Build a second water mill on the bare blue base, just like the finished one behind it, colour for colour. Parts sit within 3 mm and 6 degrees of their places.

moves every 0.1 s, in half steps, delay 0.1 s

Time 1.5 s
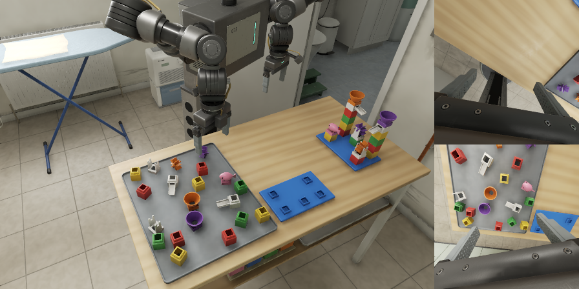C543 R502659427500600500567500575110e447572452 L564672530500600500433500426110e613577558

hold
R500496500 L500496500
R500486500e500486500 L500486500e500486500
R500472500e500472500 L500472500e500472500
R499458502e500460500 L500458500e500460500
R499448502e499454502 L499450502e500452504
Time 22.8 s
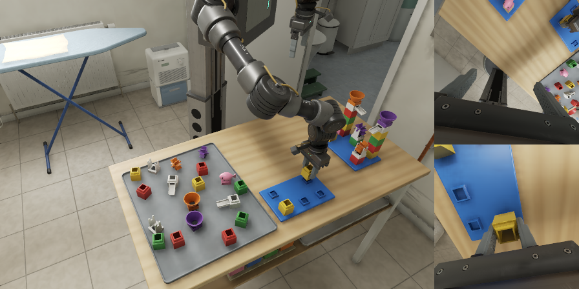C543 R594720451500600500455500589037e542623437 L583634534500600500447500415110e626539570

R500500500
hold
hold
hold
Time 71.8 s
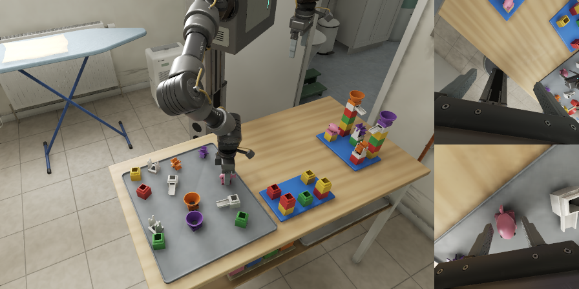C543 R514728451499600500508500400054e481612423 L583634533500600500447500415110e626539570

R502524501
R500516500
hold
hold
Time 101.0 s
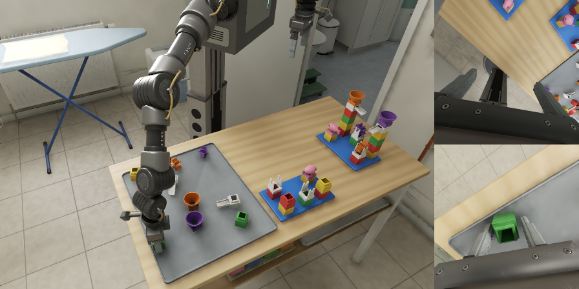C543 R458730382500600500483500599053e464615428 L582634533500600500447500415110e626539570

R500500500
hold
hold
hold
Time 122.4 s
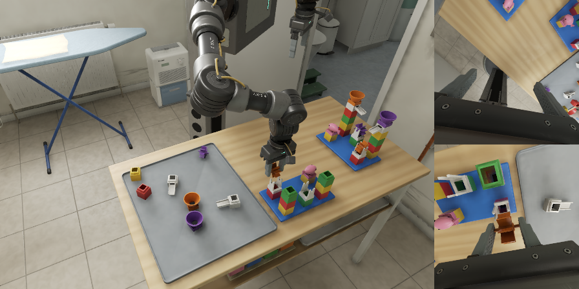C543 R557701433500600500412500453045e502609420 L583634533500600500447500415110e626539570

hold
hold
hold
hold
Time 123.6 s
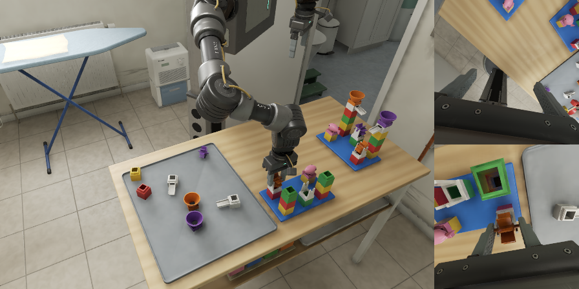C543 R559712433500600500411500455045e506615422 L582634533500600500447500415110e626539570

R500508500
hold
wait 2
R500502500
R500500500500500500513
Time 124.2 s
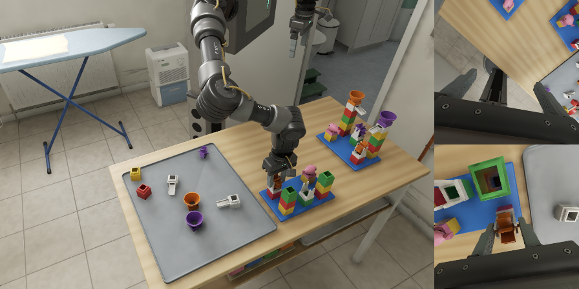C543 R559713433500600500411500455045e506616423 L582634534500600500447500415110e626539570

hold
hold
hold
R499494502
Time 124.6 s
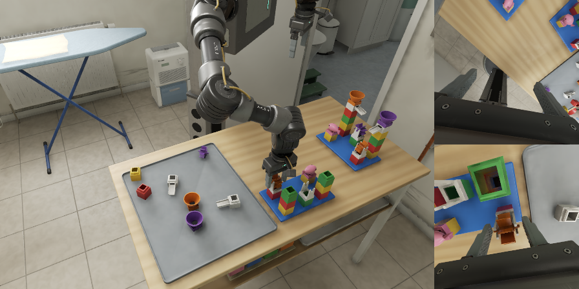C543 R559713432500600500411500455058e506616423 L582634533500600500447500415110e626539570

R499478502
R497458501
R488442503500502500500
R469440509502506501500
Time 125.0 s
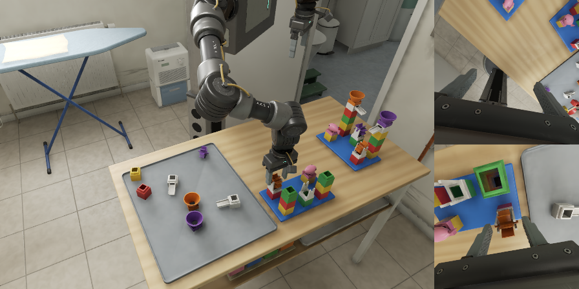C543 R559709433500600500411500455058e505614422 L583634533500600500447500415110e626539570

R442456519500510500500
R415478528500516500504e429474495
R394502535499522502500
R382514541502528501500
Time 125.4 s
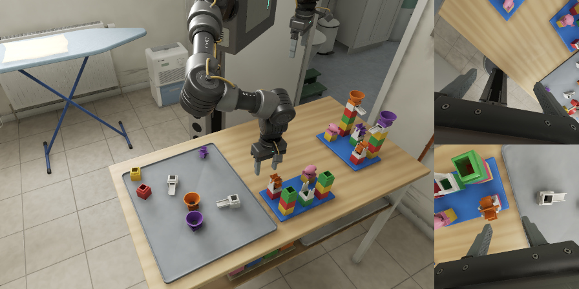C543 R548701436500600499408500461058e495608420 L583634534500600500447500415110e626539570

R376522549502534501500
R378522554500536500500
R384524561500538500500
R390524567500538500500
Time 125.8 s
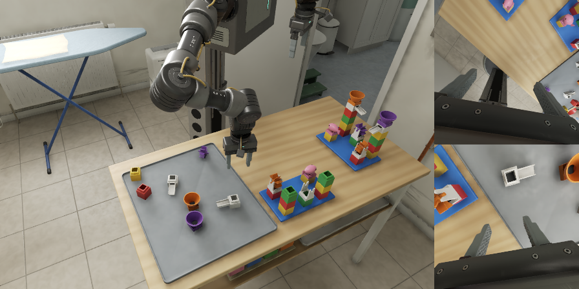C543 R522705446500600499401500484062e476607422 L582634533500600500447500415110e626539570

R393526575502538501500
R401526581500536500500
R412530591500534500500
R425532599500532500500
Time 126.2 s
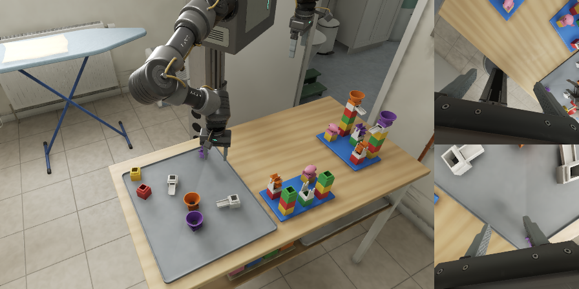C543 R504709459500600499400500507062e463606426 L582634534500600500447500415110e626539570

R443534604502528501500
R461532599500522500500e506556512
R478526578500514500500e511552510
R489518555500508500500
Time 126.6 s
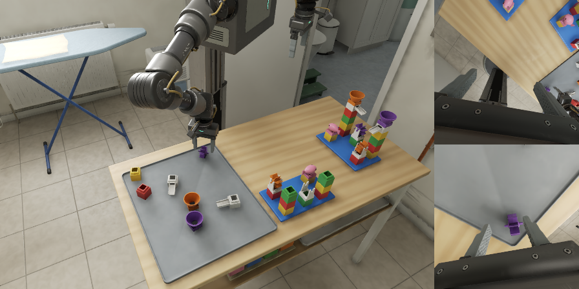C543 R491716481499600499404500527062e461613429 L582634534500600500447500415110e626539570

R497510530
R501504512501502498500
R502500501
hold
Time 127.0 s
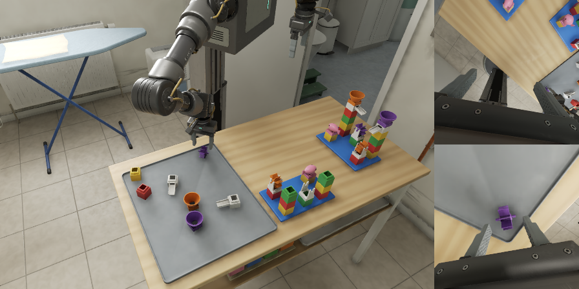C543 R490718486500600499405500530062e462619431 L582634533500600500447500415110e626539570

hold
R502516501
R504534500
R504542500
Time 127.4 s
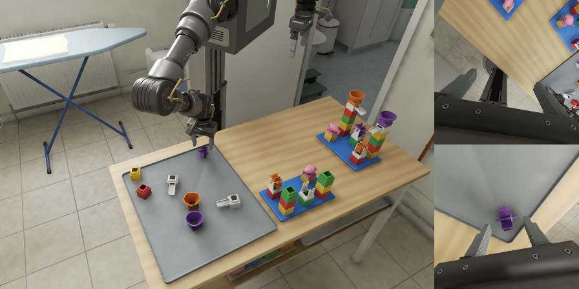C543 R491720486500600500405500530062e461619431 L582634534500600500447500415110e626539570

R503540499
R500534500
R499530502
R500518500
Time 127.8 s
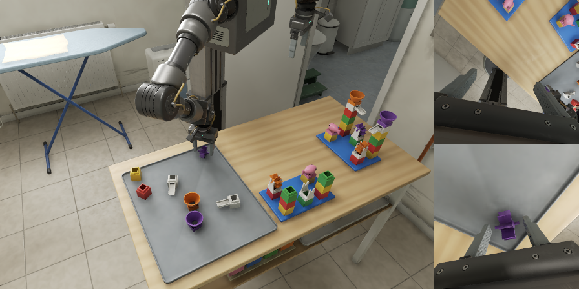C543 R491728486500600500405500530062e463624432 L582634533500600500447500415110e626539570

hold
hold
R499500502500500500475
hold
hold
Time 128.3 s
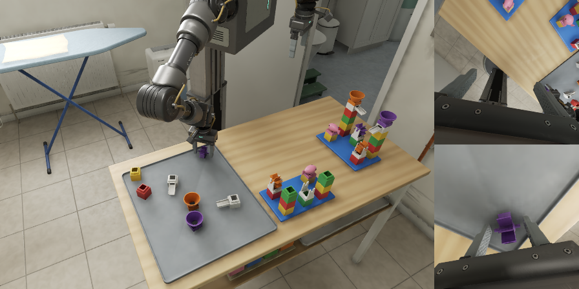C543 R491730486500600500405500530062e463626433 L582634533500600500447500415110e626539570

hold
hold
hold
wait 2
R504482497
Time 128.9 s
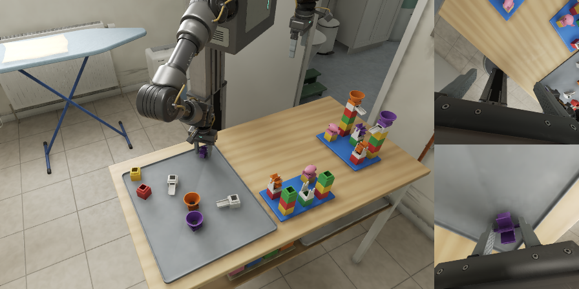C543 R491730486500600500405500530045e463626433 L582634533500600500447500415110e626539570

R508464493
R523452480500504500500
R540450464500506500500
R562452446502512501500
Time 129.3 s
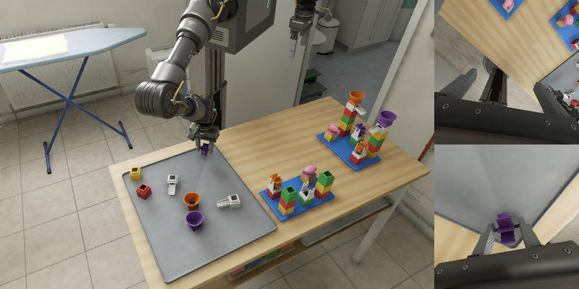C543 R494723484500600500405501532045e463622431 L582634534500600500447500415110e626539570

R576456430502516501500
R587458422499520502500e563470471
R590460419499522502500e565470476
R592462425499524502500
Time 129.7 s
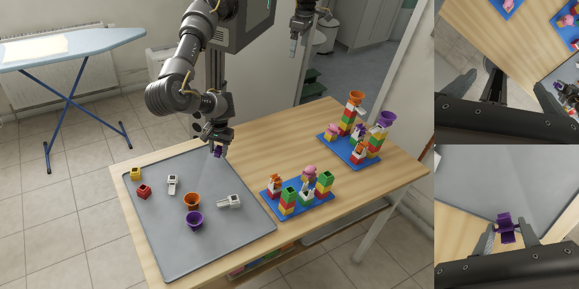C543 R509714470501600500409500542045e472615426 L582634533500600500447500415110e626539570

R595460428499526502500
R597460432499528502500
R599460432500530500500
R601462433500530500500
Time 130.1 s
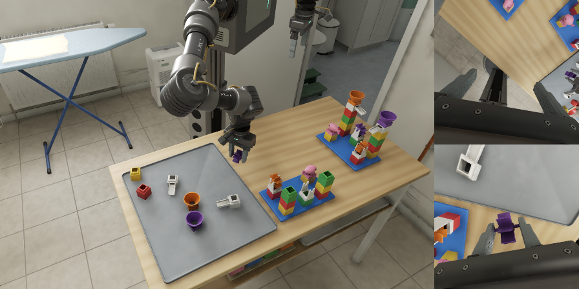C543 R525707457500600500417500556045e483611422 L582634534500600500447500415110e626539570

R602462436498528499500
R605462440498528499500
R606462442500528500500e582472495
R609470444500528500500e586468497
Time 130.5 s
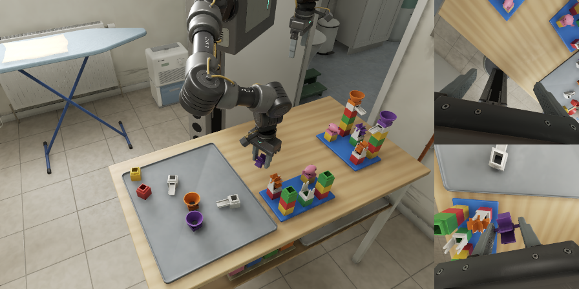C543 R548699443500600500431500573045e495608420 L582634533500600500447500415110e626539570

R612478443498526499500e589476503
R613492446498524499500e592492511
R611500449498522499500
R602516458498518499500
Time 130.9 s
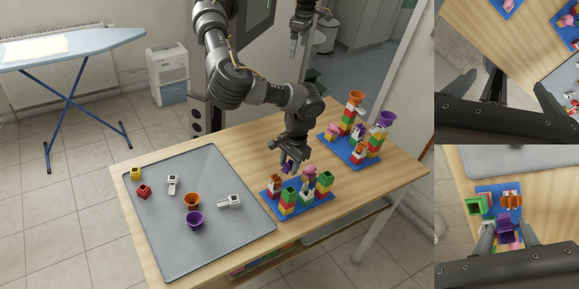C543 R570695432500600501445499584045e513603421 L583634533500600500447500415110e626539570

R588528465498514499500
R561536476498508499500
R536534484498504499500
R516522494
